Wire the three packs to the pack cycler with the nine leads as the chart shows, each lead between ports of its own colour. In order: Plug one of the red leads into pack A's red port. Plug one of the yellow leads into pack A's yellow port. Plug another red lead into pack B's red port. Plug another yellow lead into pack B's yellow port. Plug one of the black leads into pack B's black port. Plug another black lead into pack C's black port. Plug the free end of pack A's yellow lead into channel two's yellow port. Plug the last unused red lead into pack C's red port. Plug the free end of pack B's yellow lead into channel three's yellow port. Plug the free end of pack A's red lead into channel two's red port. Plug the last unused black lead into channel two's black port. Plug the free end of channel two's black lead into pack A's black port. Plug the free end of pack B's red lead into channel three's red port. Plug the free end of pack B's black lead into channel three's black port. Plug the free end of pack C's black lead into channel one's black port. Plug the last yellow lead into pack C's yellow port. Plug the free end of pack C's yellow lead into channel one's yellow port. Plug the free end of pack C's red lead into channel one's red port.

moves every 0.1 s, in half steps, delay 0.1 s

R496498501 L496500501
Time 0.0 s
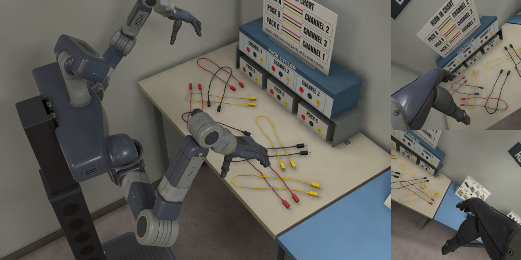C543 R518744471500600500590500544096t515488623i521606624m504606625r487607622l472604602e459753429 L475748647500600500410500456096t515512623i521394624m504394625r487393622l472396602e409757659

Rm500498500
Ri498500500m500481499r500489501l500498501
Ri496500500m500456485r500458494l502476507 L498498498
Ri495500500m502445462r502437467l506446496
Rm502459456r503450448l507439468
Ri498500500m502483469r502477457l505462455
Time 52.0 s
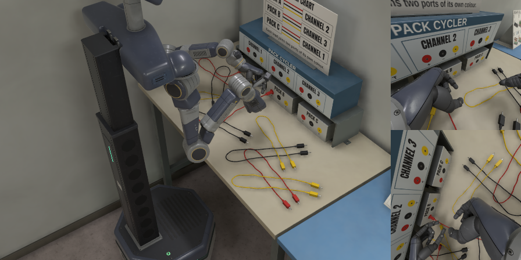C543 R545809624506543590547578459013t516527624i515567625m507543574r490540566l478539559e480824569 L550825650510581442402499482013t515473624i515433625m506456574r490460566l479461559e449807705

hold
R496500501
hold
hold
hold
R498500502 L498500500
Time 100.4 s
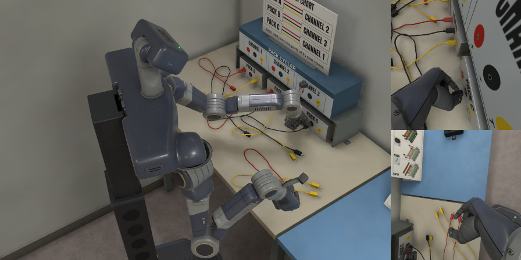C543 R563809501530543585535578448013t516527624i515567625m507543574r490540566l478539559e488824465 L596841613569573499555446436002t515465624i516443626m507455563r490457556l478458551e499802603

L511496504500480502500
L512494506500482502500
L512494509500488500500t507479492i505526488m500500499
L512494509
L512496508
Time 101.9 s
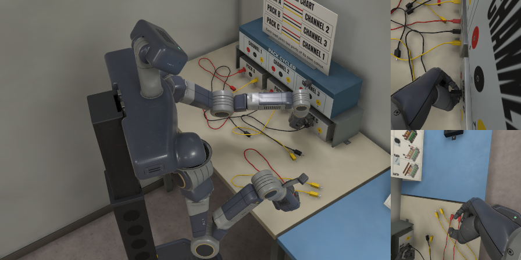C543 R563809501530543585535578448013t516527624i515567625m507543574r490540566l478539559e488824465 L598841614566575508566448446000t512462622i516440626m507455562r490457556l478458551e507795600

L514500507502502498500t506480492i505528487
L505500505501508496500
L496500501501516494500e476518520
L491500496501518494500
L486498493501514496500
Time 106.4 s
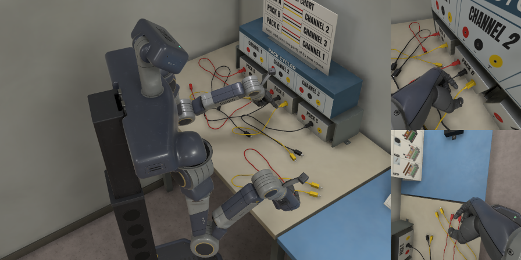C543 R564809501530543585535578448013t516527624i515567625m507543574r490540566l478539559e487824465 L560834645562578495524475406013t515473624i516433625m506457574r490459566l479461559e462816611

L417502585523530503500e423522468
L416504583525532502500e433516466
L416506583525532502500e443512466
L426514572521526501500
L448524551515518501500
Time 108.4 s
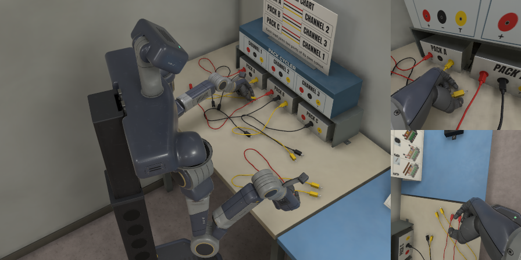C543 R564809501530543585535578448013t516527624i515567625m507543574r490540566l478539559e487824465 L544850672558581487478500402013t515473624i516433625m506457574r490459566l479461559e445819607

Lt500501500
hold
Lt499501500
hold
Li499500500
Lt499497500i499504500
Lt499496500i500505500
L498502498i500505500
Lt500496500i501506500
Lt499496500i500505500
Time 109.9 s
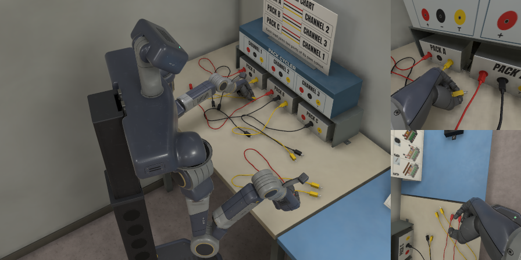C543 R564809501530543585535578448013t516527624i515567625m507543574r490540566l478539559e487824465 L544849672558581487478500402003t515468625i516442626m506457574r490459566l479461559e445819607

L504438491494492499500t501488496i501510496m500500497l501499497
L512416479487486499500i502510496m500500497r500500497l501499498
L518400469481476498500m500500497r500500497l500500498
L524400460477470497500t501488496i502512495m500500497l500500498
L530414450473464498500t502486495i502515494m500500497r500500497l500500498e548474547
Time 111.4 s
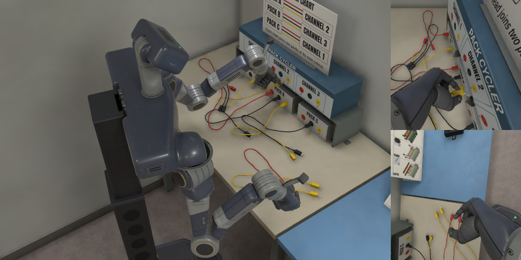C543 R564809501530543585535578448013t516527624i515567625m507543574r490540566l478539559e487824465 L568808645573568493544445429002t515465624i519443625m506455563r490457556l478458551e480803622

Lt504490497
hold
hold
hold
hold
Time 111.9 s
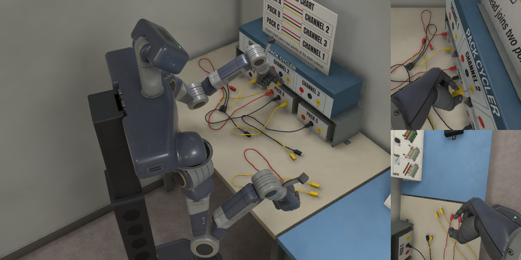C543 R564809501530543585535578448013t516527624i515567625m507543574r490540566l478539559e487824465 L569808646573568493544445429002t517466624i516442625m506455563r490457555l478458550e480803623

hold
hold
Lt501490497
hold
hold
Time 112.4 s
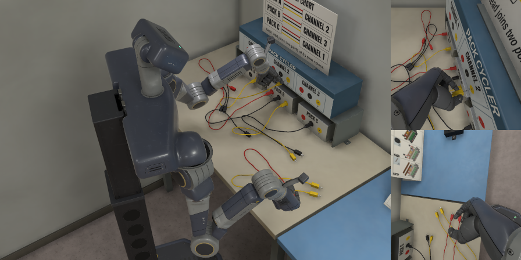C543 R564809501530543585535578448013t516527624i515567625m507543574r490540566l478539559e487824465 L569808646573568493544445429003t517466624i516442625m506455563r490457555l478458550e480803623

hold
hold
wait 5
Lt500491497i502512496
hold
hold
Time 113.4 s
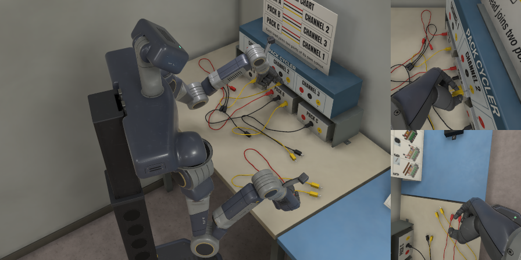C543 R564809501530543585535578448013t516527624i515567625m507543574r490540566l478539559e487824465 L569808646573568493544445429003t517466624i516442625m506455563r490457555l478458550e480803623

L505500503497500505500
L512502508491502514500
L514500509491502514500
L512498506
L509498504
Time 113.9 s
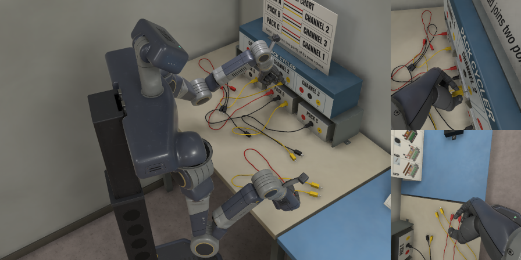C543 R564809501530543585535578448013t516527624i515567625m507543574r490540566l478539559e487824465 L572809647568573489547445431003t516466624i516442625m506455563r490457555l478458550e485798624

L507496505
L505496503
Lt503487496i502514495
L504500501t504485495i503516493
Lt504483494i503519492
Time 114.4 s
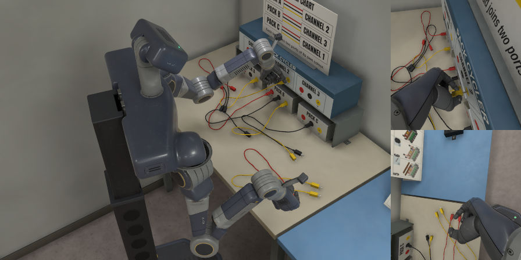C543 R563809501530543585535578448013t516527624i515567625m507543574r490540566l478539559e487824465 L573809648567573489548445431002t515466624i516442625m506455563r490457555l478458550e486797625

Lt505480493i504521491
Lt505478492i504523490
Lt505477491i504524489
Li504525489
Li503525488
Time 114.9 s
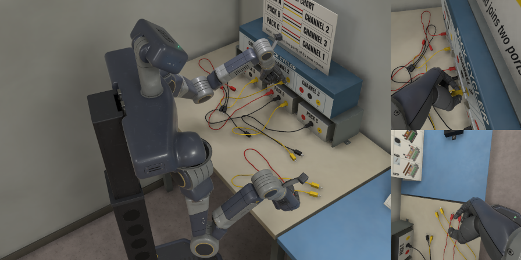C543 R563809501530543585535578448013t516527624i515567625m507543574r490540566l478539559e487824465 L573809648567573489548446431001t514465623i518442625m506455563r490457555l478458550e486797625

Lt507479492
hold
hold
Lt509478491i505525489
hold
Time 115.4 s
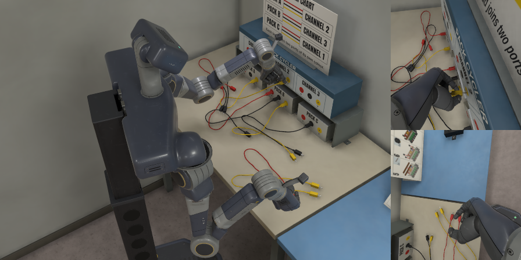C543 R564809501530543585535578448013t516527624i515567625m507543574r490540566l478539559e487824465 L573809648567573489547446431001t513465623i516442625m506455563r490457555l478458550e486797625

L497500497
L490500492
L486500493
L486498493t503483494i504519492
L490496494t500491497i502512496
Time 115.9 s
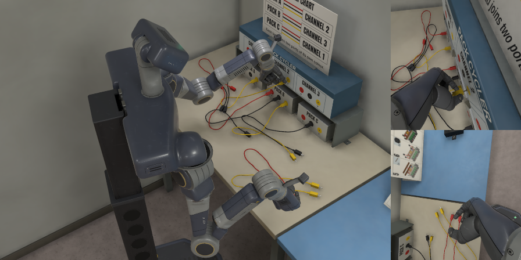C543 R564809501530543585535578448013t516527624i515567625m507543574r490540566l478539559e487824465 L572809647568573489547445431001t519465624i516442625m506455563r490457555l478458550e485798624

L495498495i501511496
Li499512495
Li501512496
hold
hold
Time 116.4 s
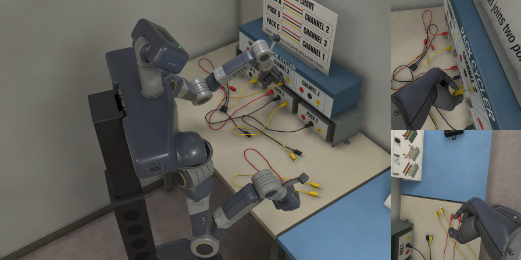C543 R564809501530543585535578448013t516527624i515567625m507543574r490540566l478539559e487824465 L571809646568573489547445431003t518466624i516442625m506455563r490457555l478458550e485799624

hold
hold
Lt500491498
hold
hold
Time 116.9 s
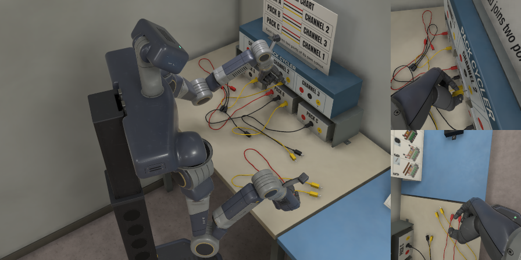C543 R564809501530543585535578448013t516527624i515567625m507543574r490540566l478539559e487824465 L571809646568573489547445431003t518466624i516442626m506455563r490457555l478458550e485799624

Lt500489497i502511496
hold
hold
hold
hold
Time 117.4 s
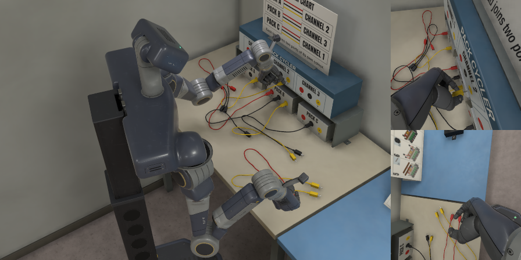C543 R564809501530543585535578448013t516527624i515567625m507543574r490540566l478539559e487824465 L571809646568573489547445431003t517467624i516443625m506455563r490457555l478458550e485799624

hold
hold
hold
L498500502502506498500
L501500504503512495500
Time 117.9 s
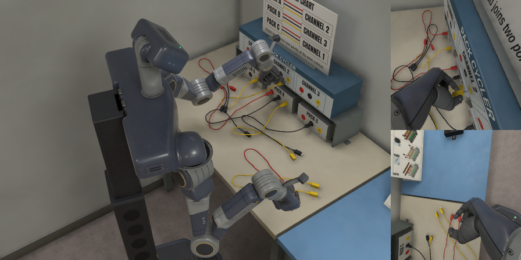C543 R564809501530543585535578448013t516527624i515567625m507543574r490540566l478539559e487824465 L571809646568573489547445431003t517467624i516443625m506455563r490457555l478458550e485799624

L503500505
L506498507
L505496505
L503496503
L500496502
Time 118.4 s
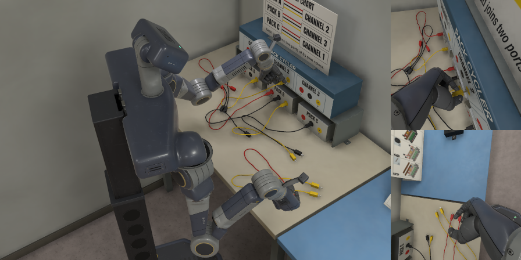C543 R564809501530543585535578448013t516527624i515567625m507543574r490540566l478539559e487824465 L572809648568572486542445428003t517467624i516443625m506455563r490457555l478458550e484799625

L498494500
L498494498
L498494500
L498492500
hold
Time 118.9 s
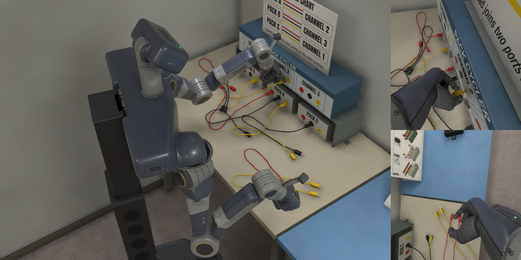C543 R564809501530543585535578448013t516527624i515567625m507543574r490540566l478539559e487824465 L573808648568572486543445428003t517466624i516442625m506455563r490457555l478458550e484798625

L498496500
L498498500
L498500500
L498504500
L498504498
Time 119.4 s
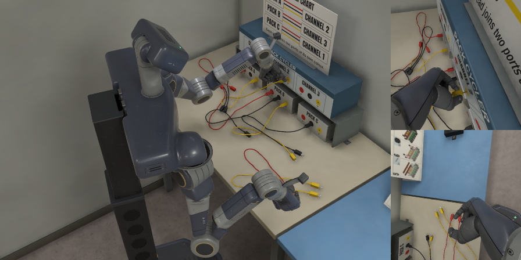C543 R564809501530543585535578448013t516527624i515567625m507543574r490540566l478539559e487824465 L573808649568572486543445428003t516466624i516442625m506455563r490457555l478458550e484798625

L500504498
L499504496
L499504496
L502502498
L504498499
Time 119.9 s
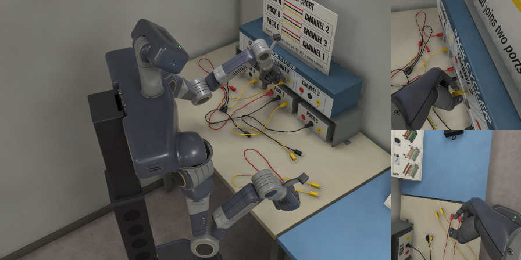C543 R564809501530543585535578448013t516527624i515567625m507543574r490540566l478539559e487824465 L573809649569571486542445428003t516466624i516442625m506455563r490457555l478458550e484799624

hold
Lt502488496i502513495
Lt502486495i502515494
Lt502483494i503517493
Lt503481493i504519492
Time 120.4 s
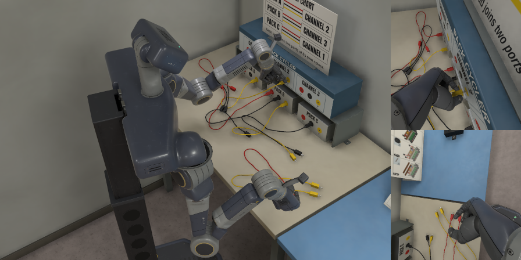C543 R564809501530543585535578448013t516527624i515567625m507543574r490540566l478539559e487824465 L573809649569572486543445428003t516466624i516443625m506455563r490457555l478458550e485798624

Lt503479492i504522490
Lt503477491i503525489
L503498497i501525488
hold
Lt504477491i504524489
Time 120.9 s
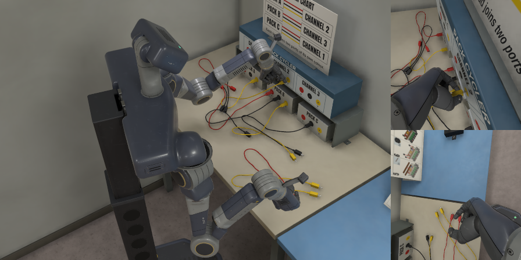C543 R564809501530543585535578448013t516527624i515567625m507543574r490540566l478539559e487824465 L573809649568572486543445428002t516466624i516443625m506455563r490457555l478458550e485798624

L500498498
Lt504478491i504523489
Lt503480492i503521490
Lt504482493i503520491
L505496497500496500500t503483494e505492505
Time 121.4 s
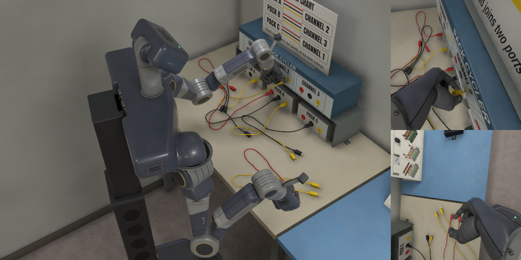C543 R564809501530543585535578448013t516527624i515567625m507543574r490540566l478539559e487824465 L573809649568572486543445428002t516465624i519442626m506455563r490457555l478458550e485798624

L507496494500490500500t503484494
L509494494500488502500t506485495i494520491
L511494493498490502500t508485495
L509496494498494500500t510485495i496519492
Li503515494
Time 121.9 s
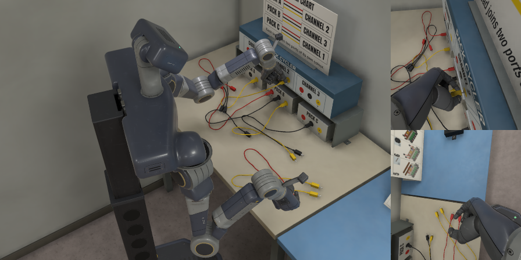C543 R563809501530543585535578448013t516527624i515567625m507543574r490540566l478539559e487824465 L574808649568573492550446432002t515466624i516443625m506455563r490457555l478458550e487796625

Lt504483494
Lt501484494
hold
hold
Lt500485495i503516494
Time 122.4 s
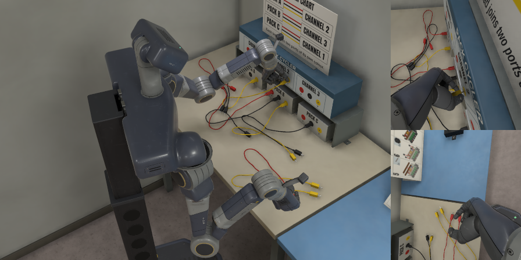C543 R564809501530543585535578448013t516527624i515567625m507543574r490540566l478539559e487824465 L575808648568573492550445433002t520465624i516442625m506455563r490457555l478458550e488796624

L493500497502506500500
L480502494502516498500
L475502491502518498500t499488496i502514495
L480500492502510498500t499493498i501509497
L488498494t498495499i500507498
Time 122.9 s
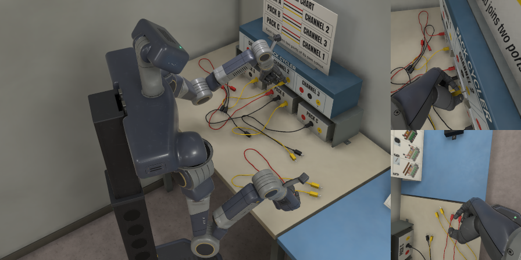C543 R564809501530543585535578448013t516527624i515567625m507543574r490540566l478539559e487824465 L571809647568572487543446428002t519466624i516442625m506455563r490457555l478458550e483800624

Lr500500501l501500501
Lm500500501
Lt500493498
hold
hold
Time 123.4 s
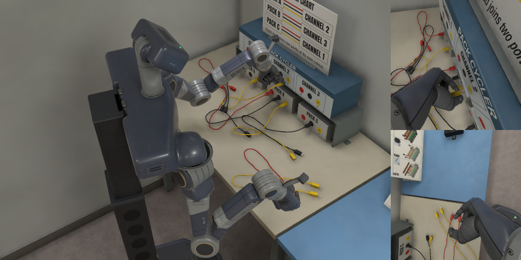C543 R564809501530543585535578448013t516527624i515567625m507543574r490540566l478539559e487824465 L571809647569572486542446428004t518467624i516442626m506455563r490457556l479458551e483800624

hold
hold
hold
hold
L502498502495494507500
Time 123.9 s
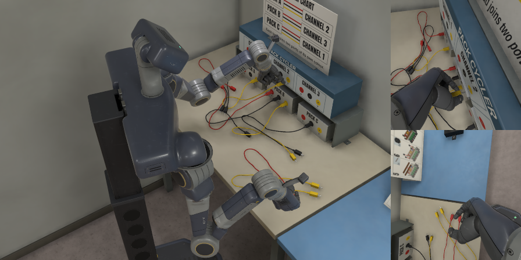C543 R564809501530543585535578448013t516527624i515567625m507543574r490540566l478539559e487824465 L571809647569572486542446428003t518467624i516442626m506455563r490457556l479458551e483800624

L507496503492488512500
L509496504491486514500
L507496505491488514500t499493498
L507496505
L507498505498498502500
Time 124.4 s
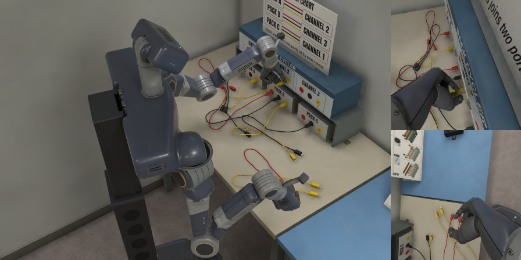C543 R564809501530543585535578448013t516527624i515567625m507543574r490540566l478539559e487824465 L573809648562578487554446436003t517467624i516442626m506455563r490457556l479458551e490794625

L503500503
L503500503
L502502502
L500502498
L500504498
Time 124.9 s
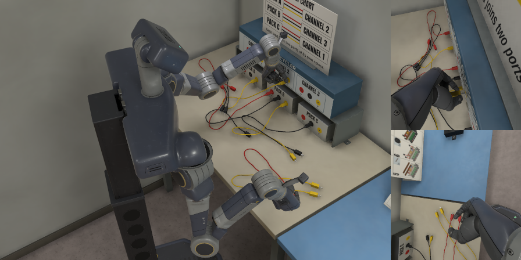C543 R564809501530543585535578448013t516527624i515567625m507543574r490540566l478539559e487824465 L574809649561578487556446436003t515467624i516442626m506455563r490457556l479458551e491792625

L500504498
L500504498
L500504498t502494498i501508497
L498502500
L498502502
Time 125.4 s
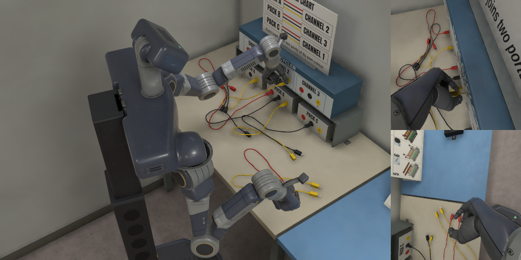C543 R564809501530543585535578448013t516527624i515567625m507543574r490540566l478539559e487824465 L574811649561578487555446436003t515467624i516442625m506455563r490457556l479458551e491793625

L497498503
Lt502492498
L498494500
L498492500
L500490498
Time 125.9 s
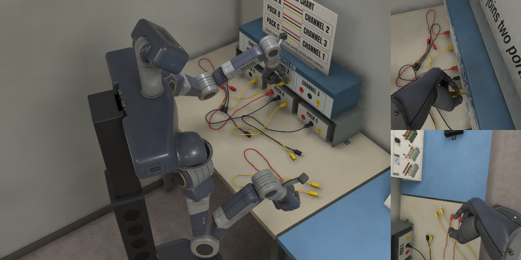C543 R564809501530543585535578448013t516527624i515567625m507543574r490540566l478539559e487824465 L574810649561578487556446436004t515467624i516442625m506455563r490457556l479458551e491793625

L500490498t502493499
L502492500
L504496499
Lt502492498
Lt502493498
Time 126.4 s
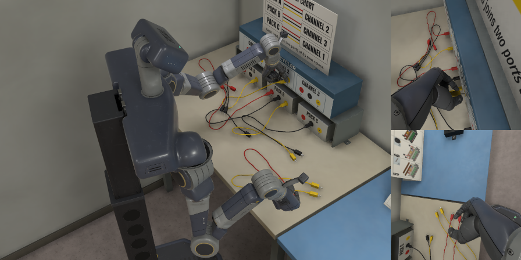C543 R564809501530543585535578448013t516527624i515567625m507543574r490540566l478539559e487824465 L574809649561578487556446436003t516467624i516442625m506455563r490457556l479458551e492792625

L500498500t502492497i501509497
Lt502490497i502511497m500500499
Lt502488496i502513495
Lt500490497i502512496r499500499
Lt500488496i502513495
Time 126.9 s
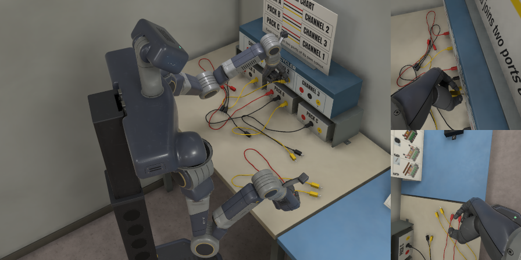C543 R564809501530543585535578448013t516527624i515567625m507543574r490540566l478539559e487824465 L575809649561578487556446436003t516466624i516442625m506455563r490457556l479458551e492792625

Lt501486496i503515495
Lt501491498i501510497l500500499
Lt501493498i501508497
Lt502492498m500500501l500501500
Lr500500501l500500501
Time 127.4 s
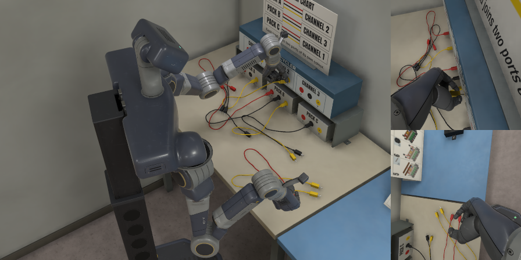C543 R564809501530543585535578448013t516527624i515567625m507543574r490540566l478539559e487824465 L575809649561578487555446436003t514467624i516442625m506455563r489457556l478458551e492792625

Li501509498
hold
hold
hold
hold
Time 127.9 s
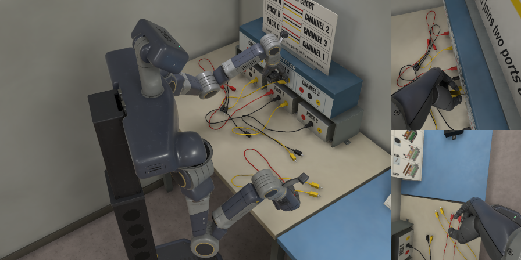C543 R564809501530543585535578448013t516527624i515567625m507543574r490540566l478539559e487824465 L575809649561578487556446436003t514467624i516442626m506455563r490457557l478458552e492792625

Lt502488497i502513495
L500498498500498500500t502486496i503515494e499494504
L502498498500494500500t502485496i503516494r500499499
L504498499500490502500m500500499
L506496499500488502500t503483495i502517494l501500499
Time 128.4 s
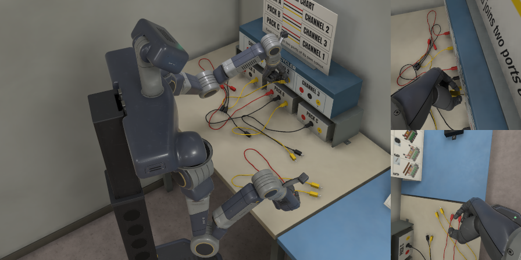C543 R564809501530543585535578448013t516527624i515567625m507543574r490540566l478539559e487824465 L575809649561578489557446438003t513467624i516443626m506455563r490457557l478458552e492791626

L506496499500486502500t504480493i503520492
L506498499t505477491i504523490
Lt506474490i505527488
Lt506472488i505529485
L502500502t507469486i505532483
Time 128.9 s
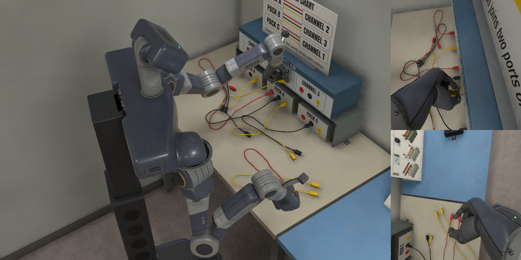C543 R563809501530543585535578448013t516527624i515567625m507543574r490540566l478539559e487824465 L576808649560579494563448442001t512465624i517443626m506455563r490457556l478458551e495789625

hold
hold
hold
L491502496500510498500
L480502492501520496500
